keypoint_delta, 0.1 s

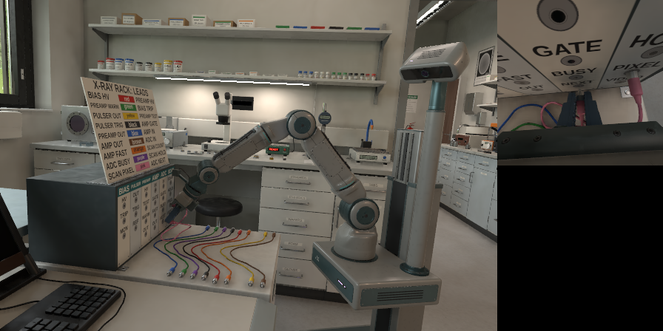R -259 383 1178, -58 81 9, 16 0 99, 12. Base. Camera 439, 1 15 99, 100 -6 0

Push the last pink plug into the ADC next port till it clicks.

R500501499502501512498501489 B500500500
